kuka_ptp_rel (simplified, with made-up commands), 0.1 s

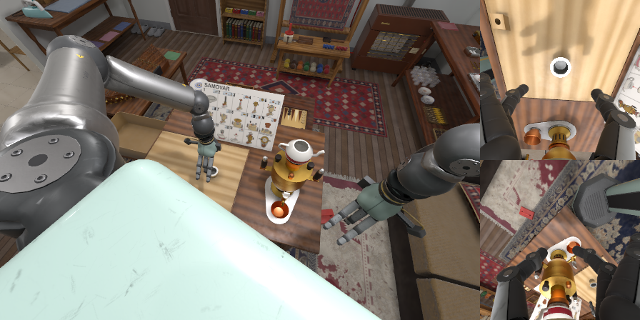R joints 106 33 -115 122 -69 3 18, 423 -140 342, -1 0 -100, -94 35 1, 40, tips 0 -30 145, 23 103 129, 0 28 147, -23 102 129. L joints 82 66 -122 104 -52 -11 -36, 403 399 155, 0 -1 -100, 94 33 0, 103, tips 0 61 145, 23 -103 129, 0 -60 147, -23 -102 129. Torso joints 904. Base. Head 35 58. Camera 108 38 875, 43 30 -85, 57 -82 0

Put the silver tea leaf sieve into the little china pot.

R: GRIP(40.8)
L: PTP_REL {A1 -1.34, A2 -1.37, A3 -1.50, A4 -2.26, A5 2.86, A6 0.41, A7 -0.70}
L: GRIP(103.8)
